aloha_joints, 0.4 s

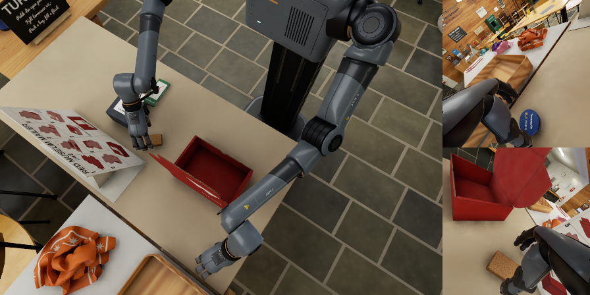R joints 20 60 -40 100 67 -43 -11, 564 -260 865, -1 0 -100, 74 67 -1, 76, tips 17 1 124, 28 93 125, 6 93 125, -17 93 121. L joints 45 17 -18 49 34 -52 -8, 749 206 876, 0 0 -100, -94 35 0, 76, tips 17 0 124, 28 -92 125, 6 -93 125, -17 -93 121. Torso joints 740. Base. Camera 700 246 1821, -26 -24 -93, -61 79 -4
[0.785, 0.299, -0.323, 0.862, 0.593, -0.908, -0.135, 0.79, 0.017, 0.000, 0.124, 0.028, -0.092, 0.125, 0.006, -0.093, 0.125, -0.017, -0.093, 0.121, 0.355, 1.048, -0.689, 1.753, 1.168, -0.758, -0.198, 0.79, 0.017, 0.001, 0.124, 0.028, 0.093, 0.125, 0.006, 0.093, 0.125, -0.017, 0.093, 0.121, 0.740, 0.000, 0.000, 0.000]

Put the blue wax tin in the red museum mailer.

[0.788, 0.291, -0.327, 0.834, 0.590, -0.884, -0.132, 0.79, 0.017, 0.000, 0.124, 0.028, -0.093, 0.125, 0.006, -0.093, 0.125, -0.016, -0.093, 0.121, 0.355, 1.047, -0.690, 1.753, 1.168, -0.758, -0.198, 0.79, 0.017, 0.001, 0.124, 0.028, 0.093, 0.125, 0.006, 0.092, 0.125, -0.017, 0.093, 0.121, 0.740, 0.000, 0.000, 0.000]
